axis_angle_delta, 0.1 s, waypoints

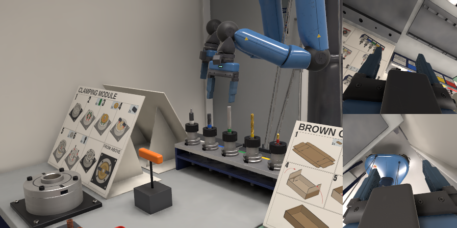R 347 -175 234, 18 3 -98, 20 -98 1, 94. L 351 221 208, 13 1 -99, -78 62 -10, 75. Base. Camera 557 1497 427, -2 -98 -21, -100 3 -5

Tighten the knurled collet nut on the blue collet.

right position: 0.0 -0.1 0.0; rotation: -0.90 0.33 -0.29 0.4
left position: 0.0 -0.2 0.0; rotation: -0.85 -0.23 -0.48 0.4
base: 0.0 0.0 0.0
